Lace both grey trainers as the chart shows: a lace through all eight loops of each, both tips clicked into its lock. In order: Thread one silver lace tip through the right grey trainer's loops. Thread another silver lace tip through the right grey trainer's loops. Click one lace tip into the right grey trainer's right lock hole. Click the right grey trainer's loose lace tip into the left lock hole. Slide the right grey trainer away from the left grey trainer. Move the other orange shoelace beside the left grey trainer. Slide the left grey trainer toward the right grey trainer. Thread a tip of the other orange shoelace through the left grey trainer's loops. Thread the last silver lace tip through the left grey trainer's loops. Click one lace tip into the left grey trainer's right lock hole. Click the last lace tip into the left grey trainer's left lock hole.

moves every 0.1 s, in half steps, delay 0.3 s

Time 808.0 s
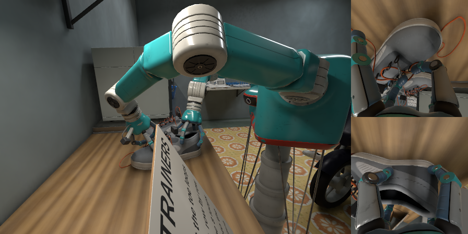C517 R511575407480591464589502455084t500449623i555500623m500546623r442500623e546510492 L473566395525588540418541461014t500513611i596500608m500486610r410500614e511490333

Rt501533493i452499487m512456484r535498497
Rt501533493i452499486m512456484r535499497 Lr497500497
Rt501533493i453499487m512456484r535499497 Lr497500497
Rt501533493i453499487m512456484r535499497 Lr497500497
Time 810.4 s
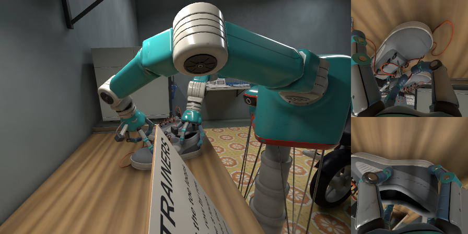C517 R511575406480592465590502455084t500449623i555500623m500546623r442500623e546510491 L469562392524589540417540460013t500513611i596500608m500487611r407500611e512490333

Rt501533493i453499487m512456484r535499497 L458522423460512528500e501478515
Rt501533493i452499487m512456484r535499497 L464530430463512525500e500490511
Rt501533494i454499488m512456484r535499497 L481542442474508518500
Rt501532493i453499487m512456484r535499497 L496552458486504510500
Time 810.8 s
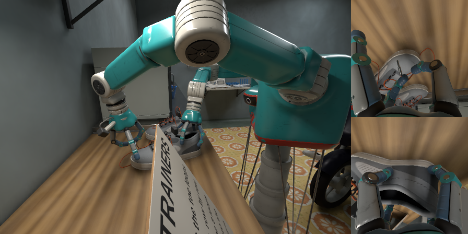C517 R511575406480592465590502455084t500449623i555500623m500546623r442500623e546510491 L459563375508599513409513460013t500513611i596500608m500487611r407500611e513484334

Rt501533493i453499487m512456484r535499497 L505558468e496534482
Rt501533493i453499487m512456484r535499497 L510560474
Rt501533493i453499487m512456484r535499497 L510554478
Rt501533493i454499487m512456484r535499497 L509546486
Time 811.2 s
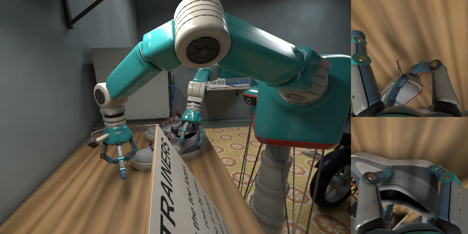C517 R511575406480592465590502455084t500449623i555500623m500546623r442500623e546510491 L456572366500600500407500462013t500513611i596500608m500487611r407500611e512486334

Rt501533493i453499487m512456484r535499497 L505538493
Rt501532493i452499486m512456484r535499497 L501532496
Rt501532493i453499487m512456484r535499497 L500522500
Rt501533493i454499487m512456484r535499497 L501514503t500503500m500497500
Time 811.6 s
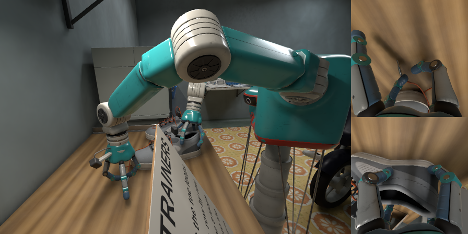C517 R511575406480592465590502456084t500449623i555500623m500546623r442500623e546510491 L458584362500600500407500462013t500513611i596500608m500487611r407500611e512492331

Rt501533493i453499487m512456484r535499497 L502506501t500511500m500489500
Rt501532493i452499486m512456484r535499497 Lt500515500m500483500r496500497
Rt501532493i453499487m512456484r535499497 Lm500483500r496500496
Rt501532494i454499488m512456484r535499497 Lm500486500r497500497
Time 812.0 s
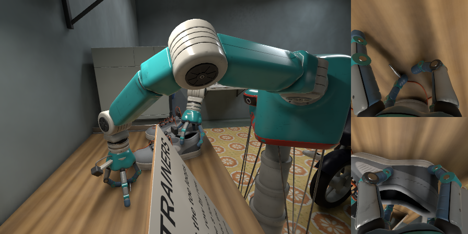C517 R511575406480592465590502456084t500449623i555500623m500546623r442500623e546510491 L458589362500600500407500462016t500515611i596500608m500486611r406500611e510496332

Rt501532493i453499487m512456484r535499497 Lt500506502m500494500r499500499
Rt501533494i452499487m512456484r535499497 Lt500502501i499500501m500507498r502500502
Rt501533494i453499487m512456484r535499497 Lt500496500i498500502m500517495r505500504
Rt501532493i453499487m512456484r535499497 Lt500491497i496500503m500521491r505500504
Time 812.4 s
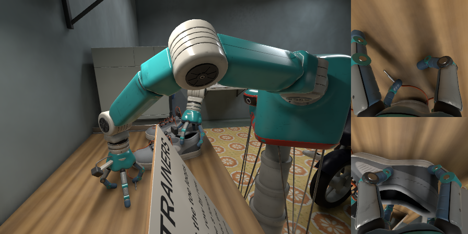C517 R511575406480592465590502456084t500449623i555500623m500546623r442500623e546510491 L458589362500600500407500462047t500528611i596500608m500468611r403500607e510496332

Rt501533493i453499487m512456484r535499497 Lt500502501i501500500m500497502r499500499
Rt501533493i453499487m512456484r535499497 Lt500504501
Rt501533493i453499487m512456484r535499497
Rt501533493i453499487m512456484r535499497
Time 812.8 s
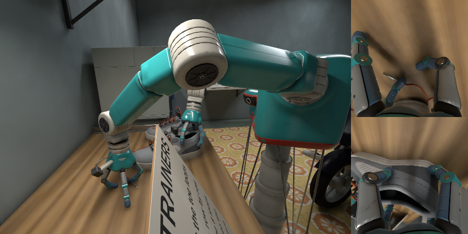C517 R511575406480592465590502456084t500449623i555500623m500546623r442500623e546510491 L458589362500600500407500462028t500524610i594500610m500483606r406500610e510496332

Rt501533493i453499487m512456484r535499497
Rt501532493i453499487m512456484r535499497 Lt500502501m500498501
Rt501532493i453499487m512456484r535499497
Rt501533493i453499487m512456484r535499497 L502496501
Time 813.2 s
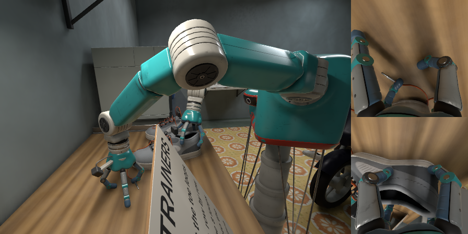C517 R511575406480592465590502456084t500449623i555500623m500546623r442500623e546510491 L458589362500600500407500462042t500528611i596500609m500473611r404500608e510496332

Rt501533493i453499487m512456484r535499497 L502488501m500498501
Rt501532493i453499487m512456484r535499497 L500478500
Rt501532493i453499487m512456484r535499497 L500470500t500499500m500499500
Rt501532493i453499487m512456484r535499497 L500470500m500501500
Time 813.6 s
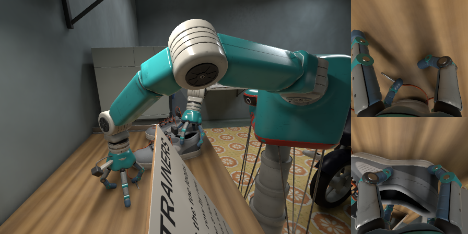C517 R511575406480592465590502456084t500449623i555500623m500546623r442500623e546510491 L458588362500600500407500462045t500529612i596500609m500471611r404500608e510496332

Rt501533493i453499487m512456484r535499497
Rt501532493i453499487m512456484r535499497 L503492499
Rt501532493i453499487m512456484r535499497
Rt501532493i453499487m512456484r535499497 L500496500
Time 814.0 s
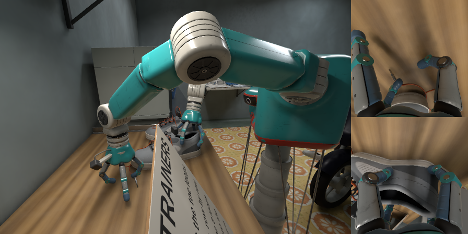C517 R511575406480592465590502456084t500449623i555500623m500546623r442500623e546510491 L458583362500600500407500462045t500529612i596500609m500471611r404500608e511493331

Rt501532493i453499487m512456484r535499497
Rt501532493i453499487m512456484r535499497 Lt500501501m500499501
Rt501532493i453499487m512456484r535499497 Lt500508507m500491507
Rt501532493i453499487m512456484r535499497 Lt500520512m500476513
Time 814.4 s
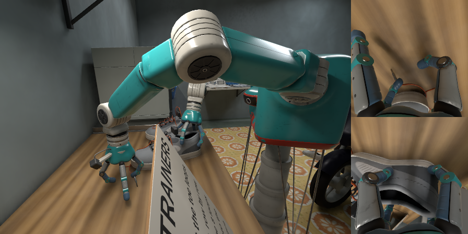C517 R511575406480592465590502456084t500449623i555500623m500546623r442500623e546510491 L458583362500600500407500462044t500529612i596500609m500472611r404500608e512493331

Rt501532493i453499487m512456484r535499497 Lt500535511m500464511
Rt501532493i453499487m512456484r535499497 Lt500534504m500469505
Rt501532493i453499487m512456484r535499497 Lt500523499m500478499
Rt501532493i453499487m512456484r535499497
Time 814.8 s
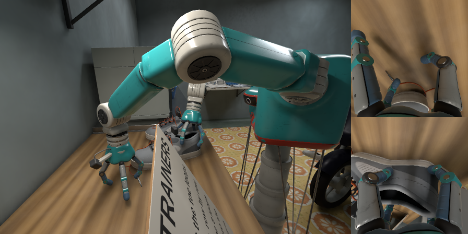C517 R511575406480592465590502456084t500449623i555500623m500546623r442500623e546510491 L458583362500600500407500462074t500543622i596500609m500456622r404500608e512493331

Rt501532493i453499487m512456484r535499497
Rt501532493i453499487m512456484r535499497
Rt501532493i453499487m512456484r535499497
Rt501532493i453499487m512456484r535499497
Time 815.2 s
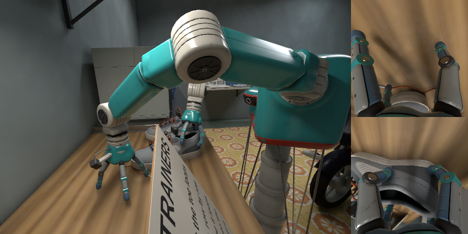C517 R511575406480592465590502456084t500449623i555500623m500546623r442500623e546510491 L458583362500600500407500462126t500572623i596500609m500428624r404500608e512493331

Rt501532493i453499487m512456484r535499497
Rt501532493i453499487m512456484r535499497
Rt501532493i453499487m512456484r535499497
Rt501532493i453499487m512456484r535499497
